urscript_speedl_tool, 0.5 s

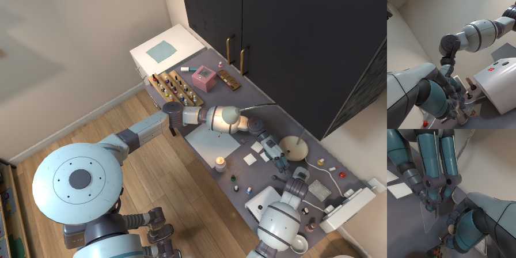R 327 1286 405, -2 100 0, 67 1 74, 23, tips 21 36 153, 34 79 154, 8 79 155. L 257 1221 460, 34 79 -52, -43 62 66, 0, tips 23 -54 150, 32 -69 154, 8 -67 153. Base. Camera 1339, -13 85 51, 99 16 0

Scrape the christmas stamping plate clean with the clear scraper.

speedl(in_tool([-0.032, -0.032, -0.028, 0.00, 0.00, 0.11]), a=5) # right
rq_move(237) # right
set_thumb([0.000, -0.007, 0.001]) # right
set_index([0.000, 0.000, 0.000]) # right
set_middle([0.000, 0.002, 0.001]) # right
speedl(in_tool([0.000, 0.000, 0.000, 0.00, 0.00, 0.00]), a=5) # left
rq_move(255) # left
set_thumb([0.000, 0.000, 0.000]) # left
set_index([0.000, 0.000, 0.000]) # left
set_middle([0.000, 0.000, 0.000]) # left
set_base([0.000, 0.000, 0.000])
